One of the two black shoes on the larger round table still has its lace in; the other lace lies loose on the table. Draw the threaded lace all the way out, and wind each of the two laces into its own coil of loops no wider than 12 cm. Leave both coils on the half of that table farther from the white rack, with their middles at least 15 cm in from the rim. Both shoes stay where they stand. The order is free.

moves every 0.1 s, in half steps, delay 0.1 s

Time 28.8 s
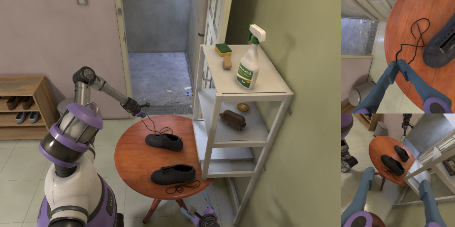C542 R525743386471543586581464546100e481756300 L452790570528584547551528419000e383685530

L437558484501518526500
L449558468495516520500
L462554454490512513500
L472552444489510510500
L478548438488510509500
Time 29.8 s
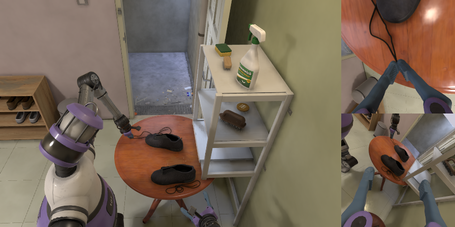C542 R525743386471543585581464546100e481756300 L432819545514595528521525405000e386696535

L482544440488508509500
L486534452490506506500
L489524468494506503500
L493512484
L499504495499500502500
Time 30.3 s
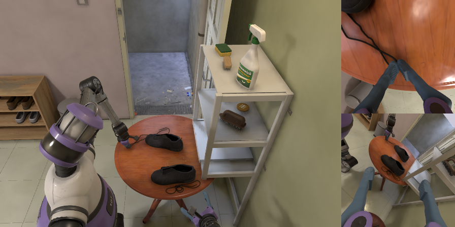C542 R525743386471543585581464546100e481756300 L428829532510598519514517402000e386705538

hold
hold
hold
hold
hold
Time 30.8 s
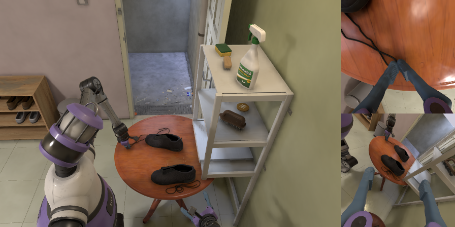C542 R525743386471543585581464546100e481756300 L428829532509598519514517403000e386706538

hold
hold
L500500500500500500516
hold
hold
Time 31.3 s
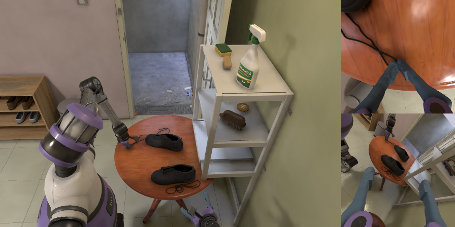C542 R525743386471543585581464546100e481756300 L428829532509598519514517403000e386706538

hold
hold
hold
L499492502501498498500
L500480504502492497500
L502468508505486496500
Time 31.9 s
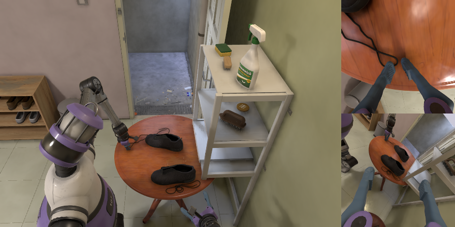C542 R525743386471543585581464546100e481756300 L428828532510598519515518403016e386705538

L508456514507480492500
L517454526504472489500
L527462537500464488500
L541470552496456486500
L552474565496452484500
